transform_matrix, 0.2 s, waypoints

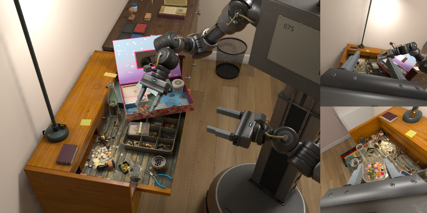R 442 -408 946, 75 17 -64, 23 -97 0, 59. L 436 -75 1111, 34 -94 -6, -94 -34 5, 77. Camera 1059 330 1848, -50 -53 -69, -73 69 0
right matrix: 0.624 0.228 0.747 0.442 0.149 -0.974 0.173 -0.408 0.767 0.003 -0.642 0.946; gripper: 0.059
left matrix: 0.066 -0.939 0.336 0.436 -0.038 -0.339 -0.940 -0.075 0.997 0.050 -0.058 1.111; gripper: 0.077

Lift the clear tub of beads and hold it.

right matrix: 0.609 0.312 0.729 0.455 0.203 -0.950 0.238 -0.367 0.767 0.003 -0.642 0.950; gripper: 0.054
left matrix: 0.055 -0.928 0.370 0.436 -0.036 -0.372 -0.928 -0.108 0.998 0.038 -0.054 1.071
